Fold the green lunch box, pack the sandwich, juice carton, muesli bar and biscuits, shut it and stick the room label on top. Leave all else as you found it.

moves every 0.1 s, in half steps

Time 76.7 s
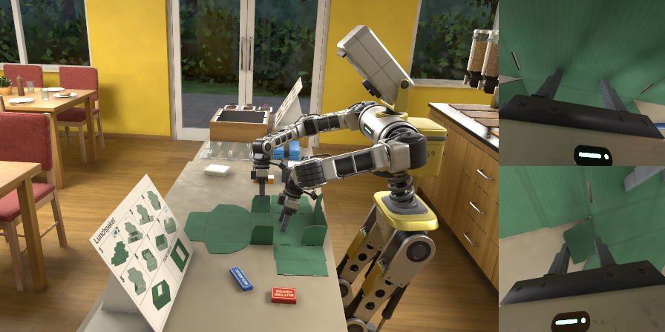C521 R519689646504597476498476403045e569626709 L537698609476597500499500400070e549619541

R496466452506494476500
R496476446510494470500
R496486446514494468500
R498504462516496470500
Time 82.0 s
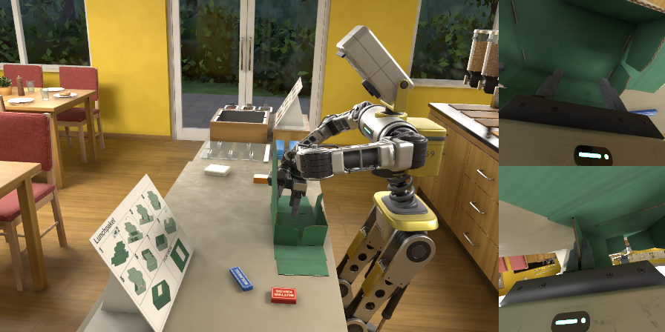C521 R531690645469557424593501463002e601630727 L546675596490599501498501400070e550605525

L515474410500500492500
L509488404502500494500
L505498402504500496500e561488405
L503504402502500496500
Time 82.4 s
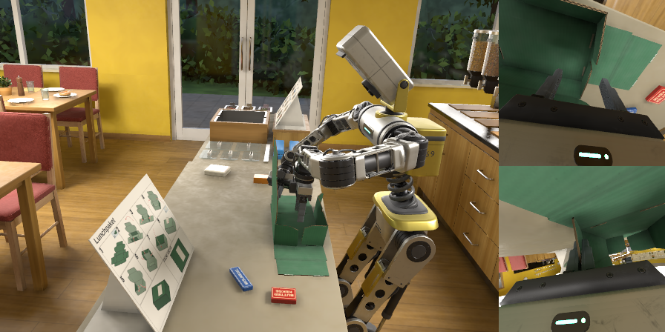C521 R531690645470557424593501463002e601630727 L548672575494600503498503400070e561602504

L503508404502500496500
L501520408504500496500
L501534414504500496500
L501550420502500496500
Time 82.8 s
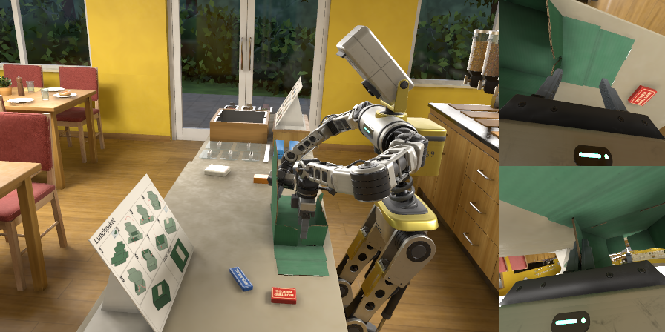C521 R532690645470557424593501463002e601630727 L548676555497600506498506400070e578604488

L499560424502500496500
L499566424502500496500
L499562430502500498500
L500538458
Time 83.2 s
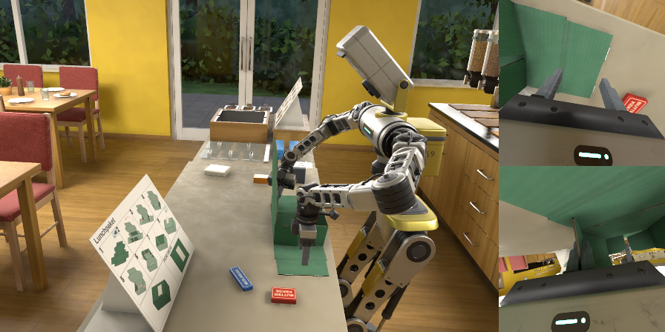C521 R532690645470557424593501463002e601630727 L548690539500600508498508400070e589608482

L500512486500500500500
hold
hold
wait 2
L500500502
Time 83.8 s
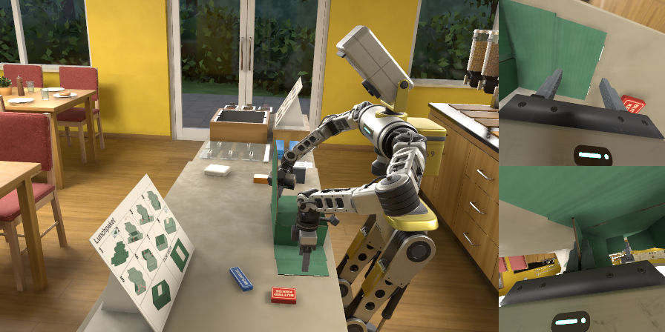C521 R532690645470557424593501463002e601630727 L548691537500600508498508400070e590608481

hold
L500500502
hold
hold
hold
